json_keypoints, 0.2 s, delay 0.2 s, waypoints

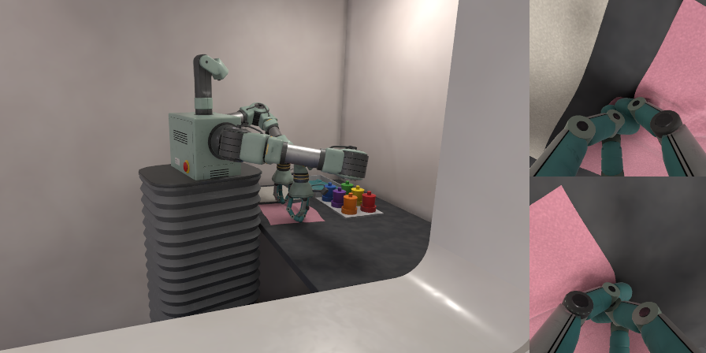R 339 -184 893, -2 -8 -100, -97 -23 4, 13, tips 0 7 143, -23 -7 130, -10 9 141. L 397 43 897, 2 11 -99, 68 -73 -6, 2, tips 0 5 147, -12 7 135, 3 -6 145. Base. Camera -479 -1257 1396, 50 83 -24, 86 -52 1
{"right": {"points": [341.9, -173.6, 1013.0, 355.6, -179.7, 892.8, 323.1, -187.3, 894.1], "thumb": [0.0, 6.5, 142.9], "index": [-22.9, -7.4, 130.3], "middle": [-10.4, 8.5, 140.5]}, "left": {"points": [394.7, 30.5, 1016.0, 404.9, 35.3, 896.0, 390.1, 51.1, 897.4], "thumb": [0.0, 5.5, 147.5], "index": [-12.0, 7.1, 135.4], "middle": [3.2, -6.3, 144.6]}, "base": [0.0, 0.0, 0.000]}

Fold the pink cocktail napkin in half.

{"right": {"points": [340.3, -173.5, 1012.4, 355.6, -179.2, 892.3, 322.1, -187.4, 893.4], "thumb": [0.0, 20.0, 133.2], "index": [-21.4, -12.1, 128.8], "middle": [-0.6, 0.2, 134.5]}, "left": {"points": [395.0, 30.8, 1015.3, 415.2, 25.2, 894.4, 379.8, 62.4, 897.7], "thumb": [0.0, -21.0, 131.5], "index": [-23.1, 13.5, 127.6], "middle": [21.3, 12.5, 125.2]}, "base": [0.0, 0.1, 0.001]}
